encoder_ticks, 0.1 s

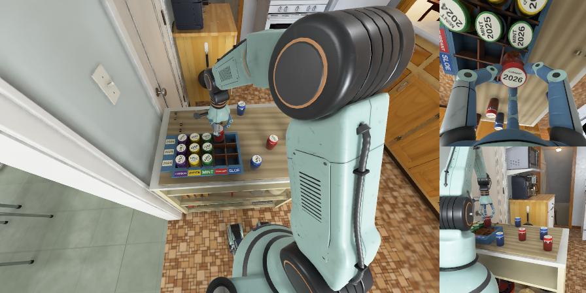R joints -21 25 96 -4 51 38, 471 178 150, 0 0 -100, 96 -27 0, 41, tips 0 -28 146, 25 15 146, -24 14 146. Torso joints 278. Base. Head -4 58. Camera 41 205 684, 53 -4 -85, -7 -100 0
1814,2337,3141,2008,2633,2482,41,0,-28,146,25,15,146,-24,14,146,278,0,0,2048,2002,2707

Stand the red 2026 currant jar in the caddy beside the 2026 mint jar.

1814,2338,3145,2008,2628,2483,26,0,-6,137,-1,-3,132,0,0,132,278,0,0,2048,2000,2706
